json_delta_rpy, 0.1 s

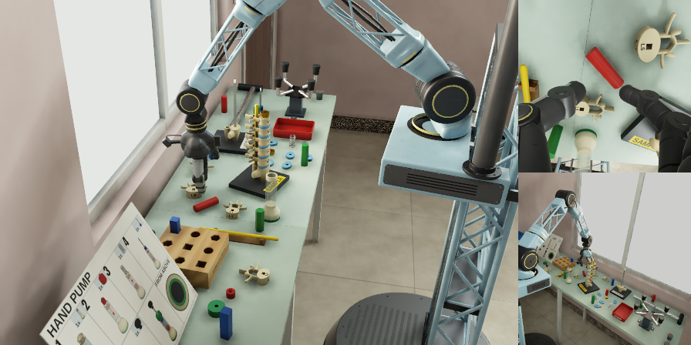R 698 158 904, -5 -5 -100, 30 -95 4, 39, tips 0 -35 175, 30 120 161, 0 28 177, -30 123 158. Camera 52 1510 1815, 28 -81 -51, -94 -33 2

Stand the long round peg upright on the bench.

{"arm": {"position": {"x": 1.4, "y": 2.2, "z": -0.3}, "rotation": {"roll": -0.7, "pitch": 1.4, "yaw": 3.7}, "grip": 0.24}}
